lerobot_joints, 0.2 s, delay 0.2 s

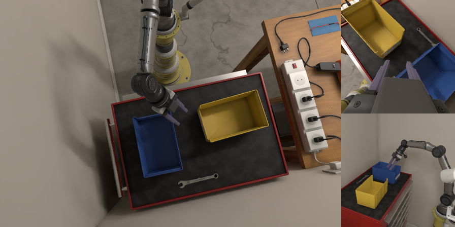R joints 17 9 18 71 32 68 -72, 505 -36 179, 38 39 -84, 72 -69 1, 44. Camera 591 -92 1042, -12 3 -99, 21 98 0
{"j1.pos": 17.4, "j2.pos": 9.3, "j3.pos": 18.5, "j4.pos": 70.6, "j5.pos": 31.7, "j6.pos": 68.3, "j7.pos": -72.3, "grip.pos": 55}

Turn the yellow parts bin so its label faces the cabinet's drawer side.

{"j1.pos": 8.8, "j2.pos": 9.7, "j3.pos": 18.2, "j4.pos": 69.9, "j5.pos": 32.6, "j6.pos": 74.1, "j7.pos": -79.9, "grip.pos": 55}
